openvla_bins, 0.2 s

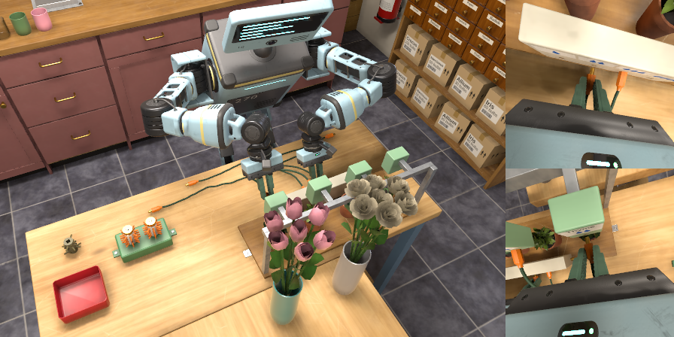R 42 74 1224, 16 88 44, -90 31 -30, 14. L 223 38 1446, 16 88 45, -90 32 -29, 14. Base. Camera 1172, 2 -64 -76

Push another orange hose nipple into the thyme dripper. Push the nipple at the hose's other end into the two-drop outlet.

130 131 125 127 129 127 0 130 132 125 128 128 128 0 128 128 128
